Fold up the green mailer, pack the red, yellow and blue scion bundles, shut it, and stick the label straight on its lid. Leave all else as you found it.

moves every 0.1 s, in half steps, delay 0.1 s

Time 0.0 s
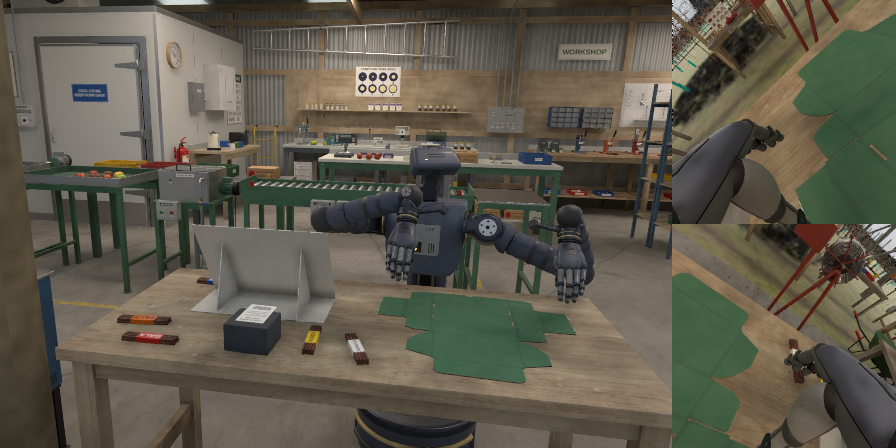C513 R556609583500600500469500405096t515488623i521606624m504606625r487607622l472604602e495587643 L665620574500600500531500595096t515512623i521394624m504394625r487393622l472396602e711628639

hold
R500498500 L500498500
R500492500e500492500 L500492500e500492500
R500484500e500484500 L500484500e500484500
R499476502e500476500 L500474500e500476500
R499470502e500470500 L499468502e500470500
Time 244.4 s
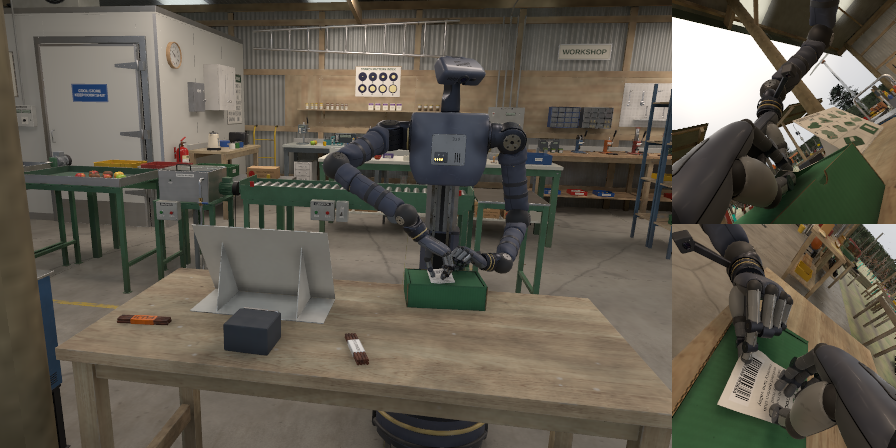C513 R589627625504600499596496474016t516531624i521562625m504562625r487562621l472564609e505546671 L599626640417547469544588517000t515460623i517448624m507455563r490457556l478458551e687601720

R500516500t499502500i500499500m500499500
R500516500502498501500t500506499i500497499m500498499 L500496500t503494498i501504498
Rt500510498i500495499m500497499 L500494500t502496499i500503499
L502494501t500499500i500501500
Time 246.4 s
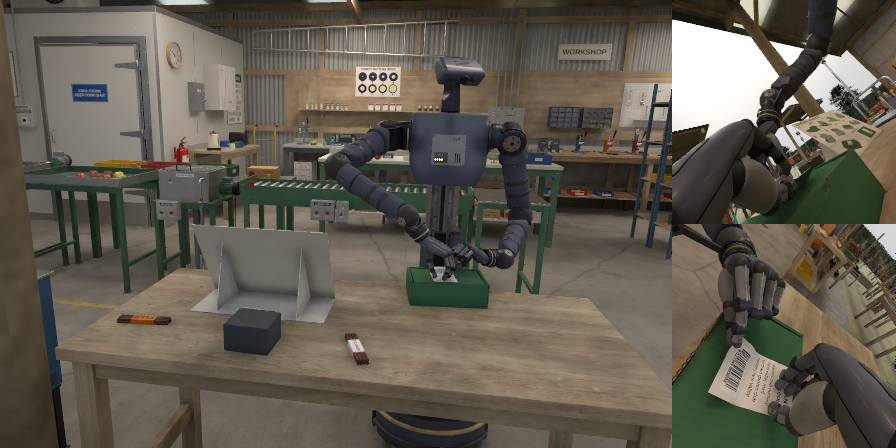C513 R590627625504600499597496475016t517532624i521563626m504563626r487562621l472564609e506546670 L602624646417547468544588517002t513466623i516444624m507455563r490457556l478458551e691599726

Rt491490501 L504496508514500499500t506493498
Rm500499500 L504498511525500498500t500502501i500498501m500500502r500502502l500501501
R493520499 L504500511533500499500t497506502i499496501m500502507r500502506l501502506
L505500510531500497500t496507502i499496501m500501504r500500505l500501504
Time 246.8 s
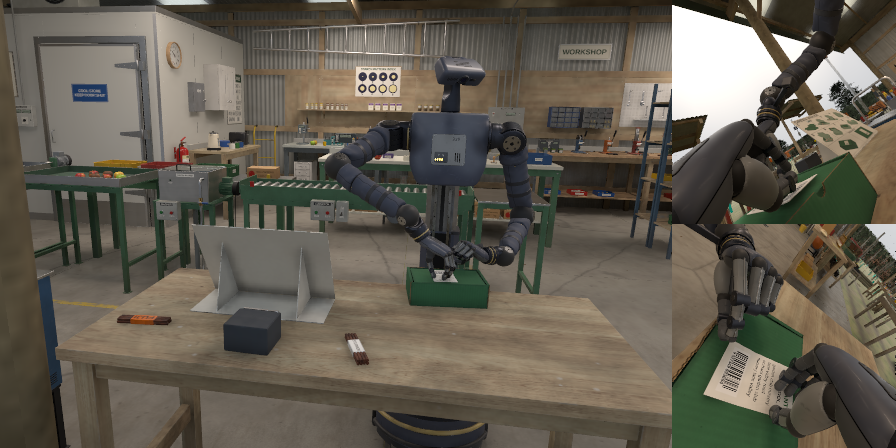C513 R590627625503600499597497475018t513529625i521562626m503563626r487562621l472564609e506546670 L602623648418550473544586525000t518461621i516443624m507455563r490458556l478459551e694598727

Rt495493501 L503500505520500498500t498505502i499497501m500502505r500500503l500501503
Rt496494501m500500499 Lm500501504r500500502l500500502
Li500499500r500500502
Rt496495501 Lr500500502
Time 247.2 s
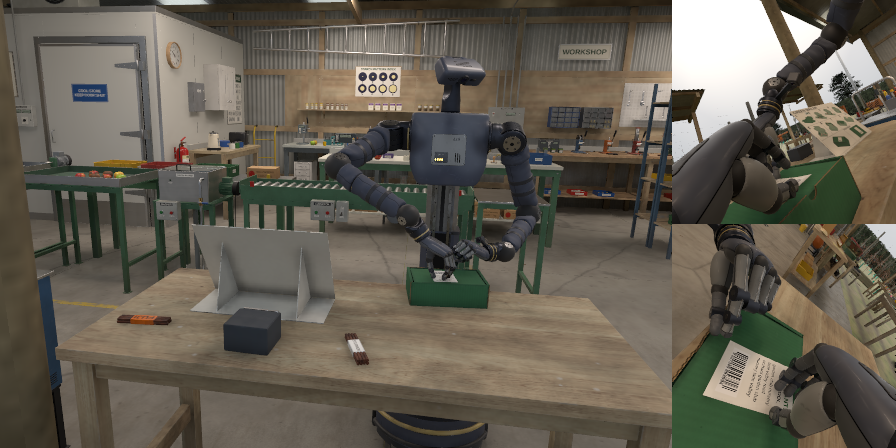C513 R590627625503600499597497474018t513529625i521562626m504562626r487562621l472564609e506546670 L603623650418554481545581538005t515468624i515438626m507458570r490459562l478460556e699596726

Rt497495500 Lm499499502r500500502l501500502
Rt497495500 Lr500500502
Rt497496500 L498502493r500500502
Lm500499501l500500501
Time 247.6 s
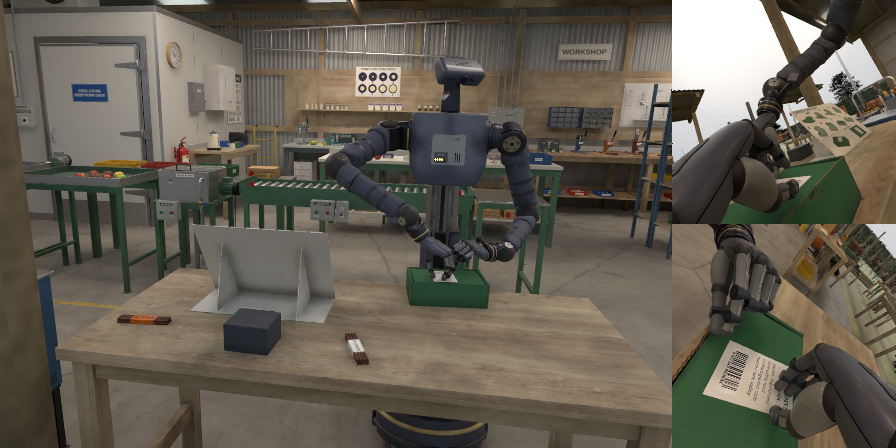C513 R590627625503600499597497475018t514529624i521562626m504562625r487562621l472564609e506546670 L603623650418554481545581538006t515468624i516438625m506457573r490459565l479460558e699596726

Lr500501501
Rt497497501 Lm500500501l500501501
hold
Rt498497501
R496510499t498497501 L510496501
R496494499 L529484512
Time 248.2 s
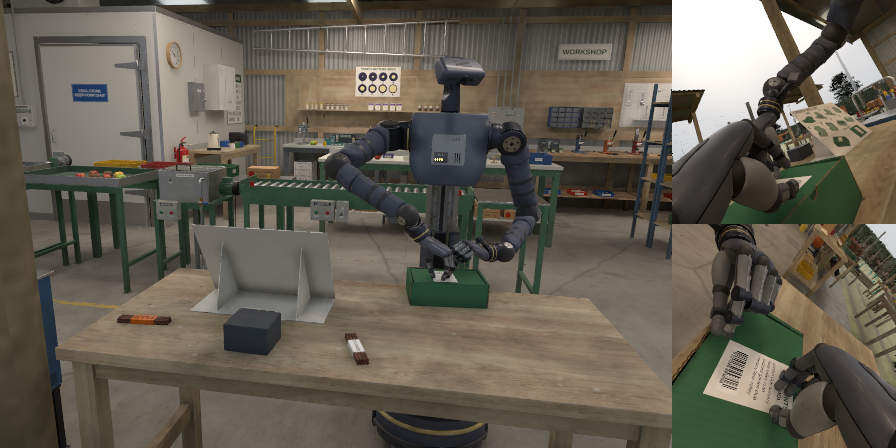C513 R589627625503600499597497475017t514530624i521562626m504562625r487562621l472564609e506546670 L603623650418554481545581537006t515468624i516438625m506457574r490460566l478461560e699596726

R497488500t498497501 L547474519t500501500i500499500
R500488500t500500501 L551472520e544470522
R511494517t502503499 L550470518t500503500i499497500
R528496544 L549468513t500503500
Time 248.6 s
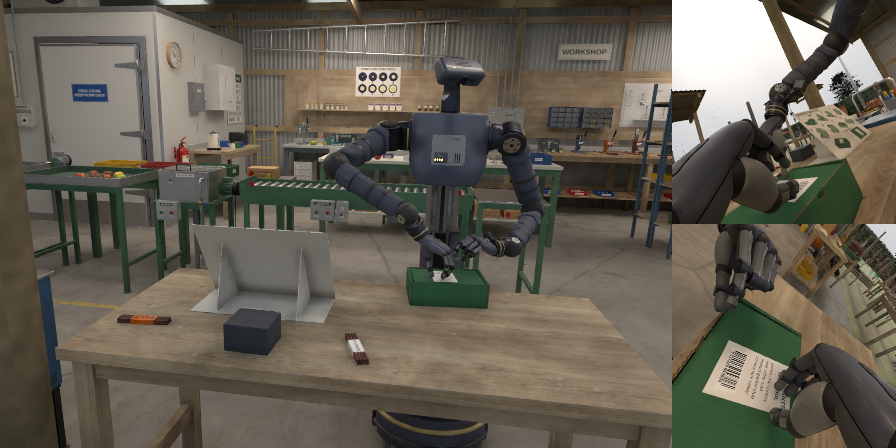C513 R589625625503600499597497475019t513528626i521562626m504562625r487562621l472564609e505545671 L613618653418555481545581538007t515469625i516437625m506457574r490460566l478461560e708590731

R531506550500498500500t502502499e506494492 L552468507t500505500i499495500
R520518530t501501500e508502494 L550470506i500496500
R509522511 L550470506t500505500i500494500
R502514501 L550468506
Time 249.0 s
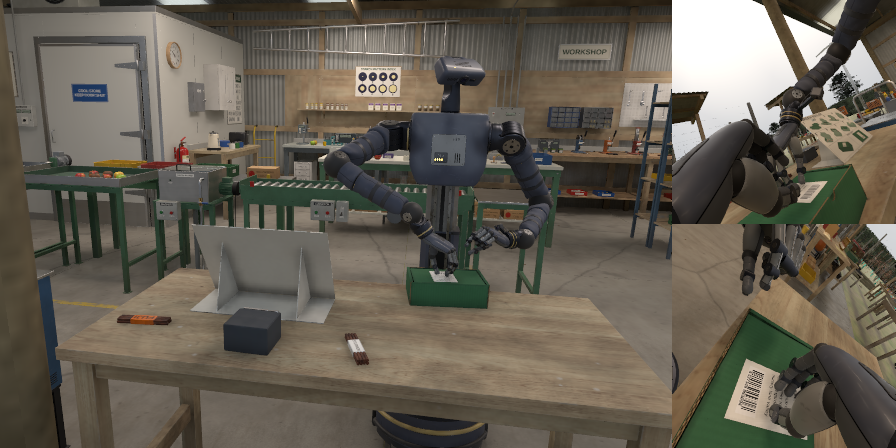C513 R594627633503600499597496475017t515530625i521562626m504562625r487562621l472564609e506544669 L624611655418555481545581538015t515474625i515433625m506457574r490460566l478461560e716583735

R499514502 L550468506t500505500i500495500
L550470503e531466513
R499508502t501502500 L546472502t500504500i500496500e528468510
R499496502 L538476501e521474510
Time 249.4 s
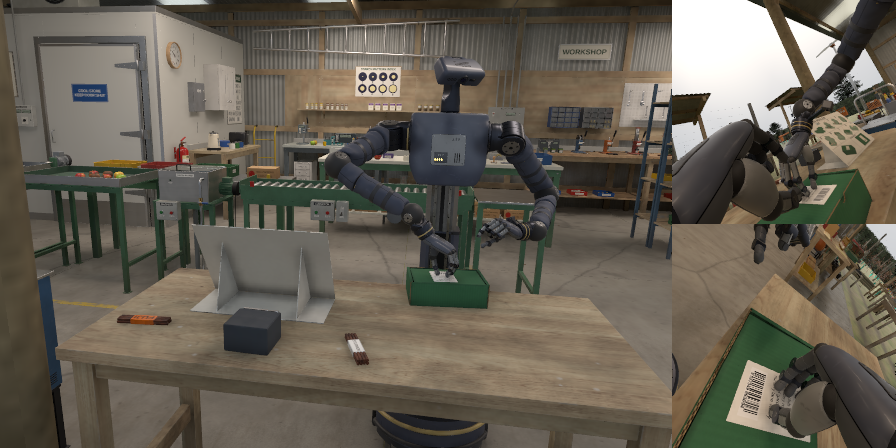C513 R594627633503600499597497475016t514531625i521562626m504562625r487562621l472564609e506544669 L635604657418555481545581538022t515479624i515427625m506457574r490460566l478461560e723576738

R499488507 L526484501e512482507
R500486518 L512494502
R501490530t500499500
R503498537
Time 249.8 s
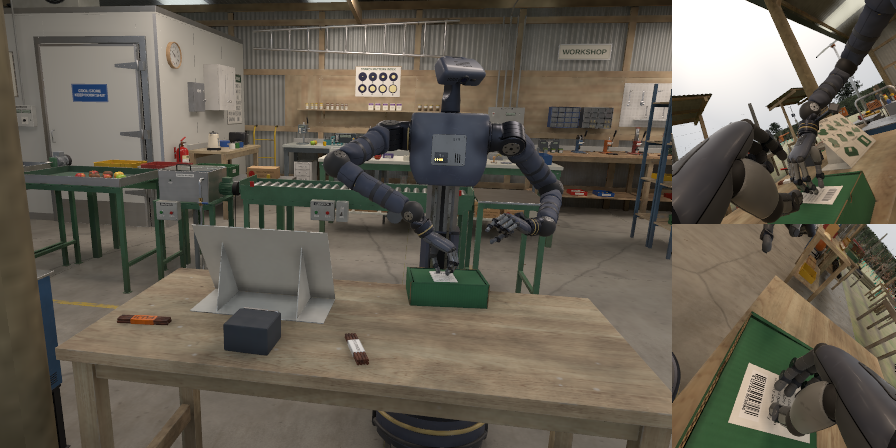C513 R595625636503600499597497476015t515532625i521562626m504562625r487562621l472564609e504543671 L640601657418554481545581538025t515481624i515425625m506457574r490460566l478461560e724573739

R501506533
R502516523
R501518511
R500516506
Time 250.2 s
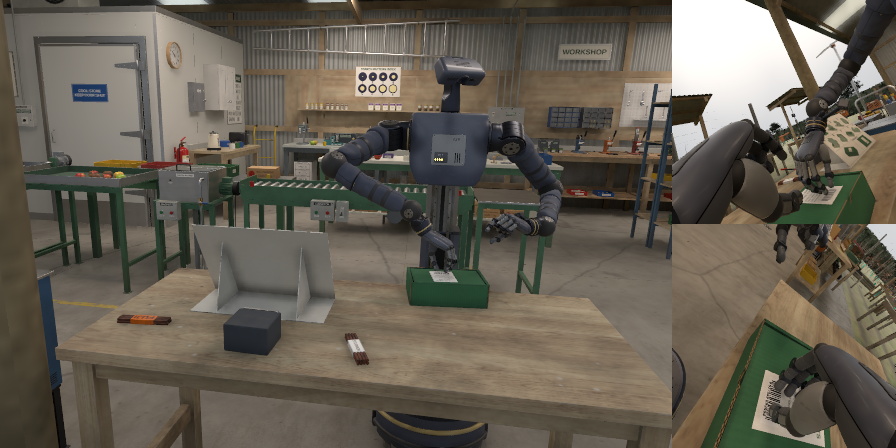C513 R595627642503600499597497475016t515531625i521562626m504562625r487562621l472564609e503546673 L640601657418554481545581538025t515481624i515425625m506457574r490460566l478461560e724573739

R499512502
hold
R500502500
R500486500 L500500497
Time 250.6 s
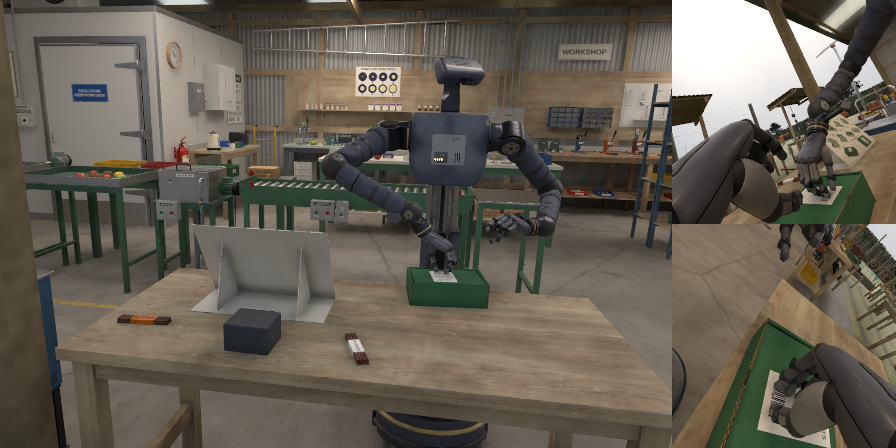C513 R595628642503600499597497475015t515532624i521562626m504562625r487562621l472564609e503546673 L640601657418554481545581538025t515481624i515425625m506457574r490460566l478461560e724573739

R497464500r500501500l500501500
R493446502500502497500i500501500
R482444509498502496500t500498500i500503500m500502501r500503500l500503500e470466517
R466452513498504493500e457466532
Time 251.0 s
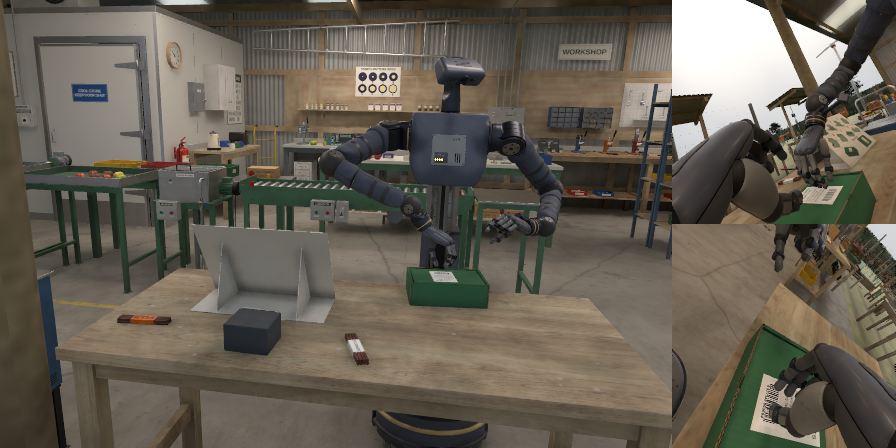C513 R594619643504600499597496475016t515531625i521562626m504562625r487563621l472565609e499541675 L640601657418554481545581538025t515481624i515425625m506457574r490460566l478461560e724573739

R450462518498508490500t500495500i500504500m500505500r500504500l500504500e446472551
R442468522496510489500
R439468522495508488500t500495500i500505500m500505500r500505500l500505500
R438468524496508486500
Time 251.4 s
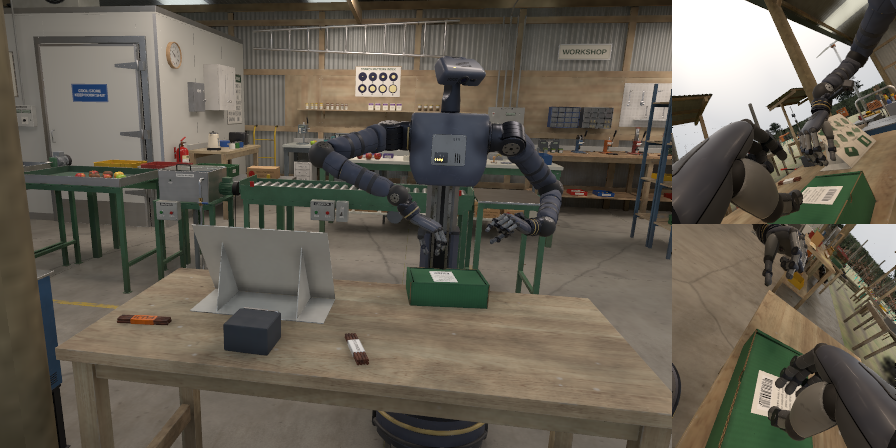C513 R585612646510599496595489470024t515527625i521566626m504567625r487567621l472569609e490536684 L640601657418554481545581538025t515481624i515425625m506457574r490460566l478461560e724573739

R441468523498510487500t500495500i500505500m500505500r500505500l500505500
R441470523496510489500
R439470522496508489500t500495500i500505500m500505500r500505500l500505500
R439468522498508487500
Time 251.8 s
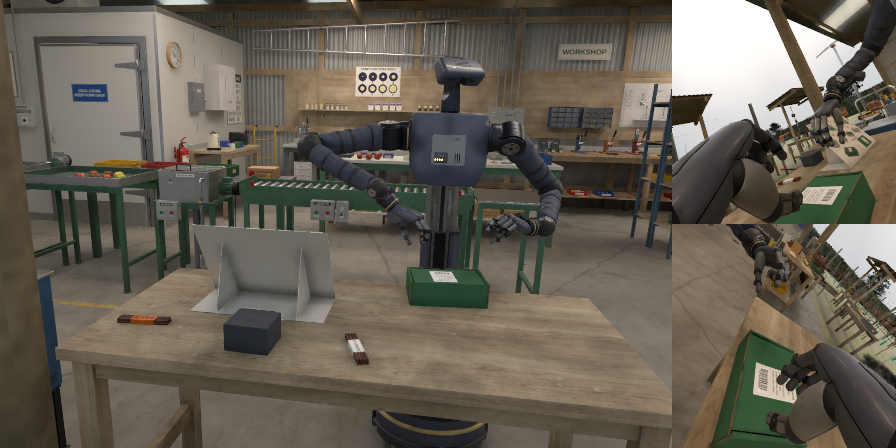C513 R571604652520598491591478464036t515522625i521572626m504572625r487573621l472575610e478531707 L640601657418554481545581538025t515481624i515425625m506457574r490460566l478461560e724573739

R455476517498506490500
R479490509
R496498502
hold
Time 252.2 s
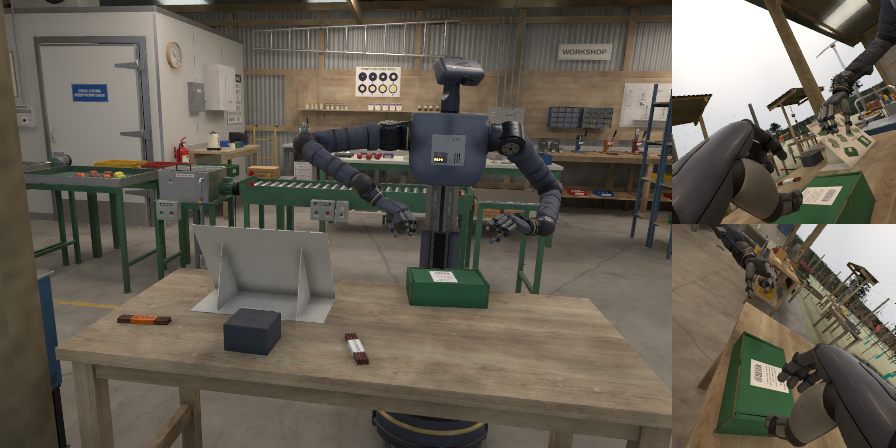C513 R563600655525596488588472461041t515519624i521575626m504575626r487576621l472578610e475530717 L640601657418554481545581538025t515481624i515425625m506457574r490460566l478461560e724573739

hold
hold
hold
L500498506
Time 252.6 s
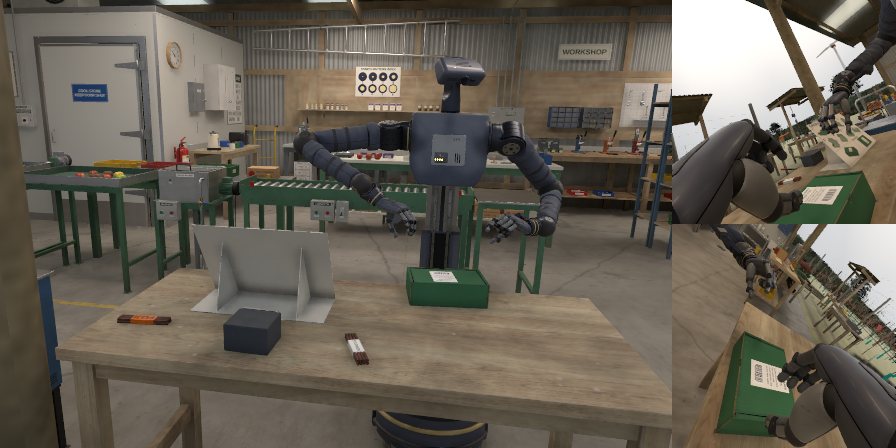C513 R563600655525596489588473461041t515519624i521575626m504575626r487576621l472578610e476530717 L640601657418554481545581538025t515481624i515425625m506457574r490460566l478461560e724573739

hold
hold
hold
hold
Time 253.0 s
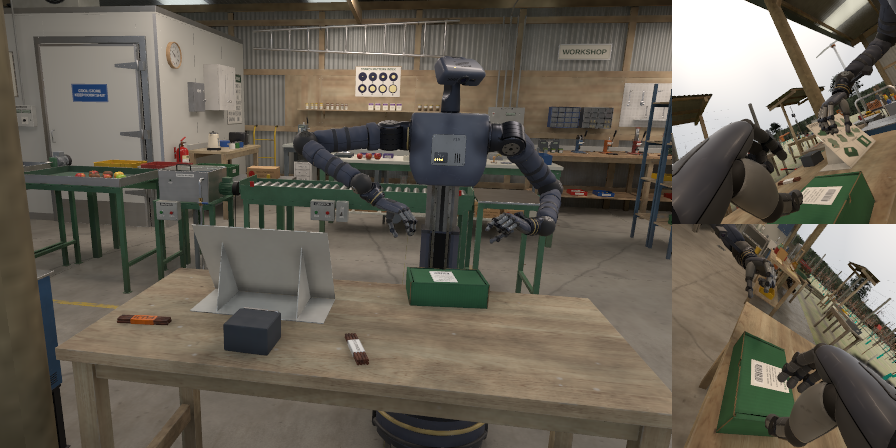C513 R563600655525596489588473461041t515519624i521575626m504575626r487576621l472578610e476530717 L640601657418554481545581538025t515481624i515425625m506457574r490460566l478461560e724573740

hold
hold
hold
hold
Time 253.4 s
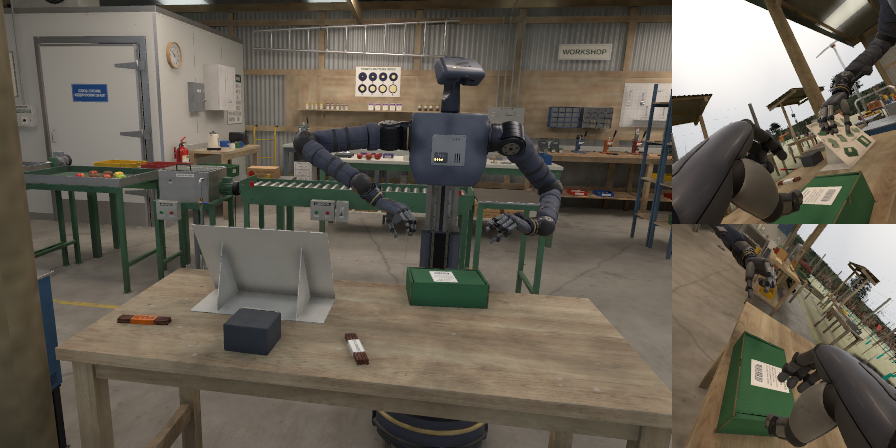C513 R563600655525596489588473461041t515519624i521575626m504575626r487576621l472578610e476530717 L640601657418554481545581538025t515481624i515425625m506457574r490460566l478461560e724573740

hold
hold
hold
hold
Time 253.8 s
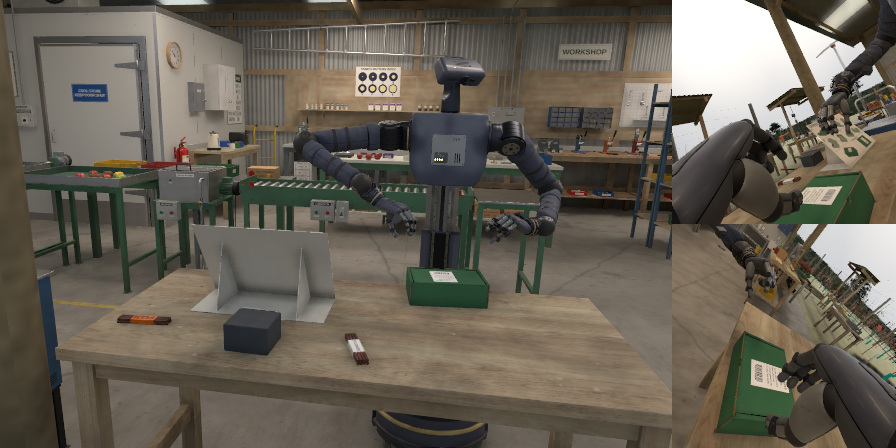C513 R563600655525596489588473461041t515519624i521575626m504575626r487576621l472578610e476530717 L640601657418554481545581538025t515481624i515425625m506457574r490460566l478461560e724573740

done
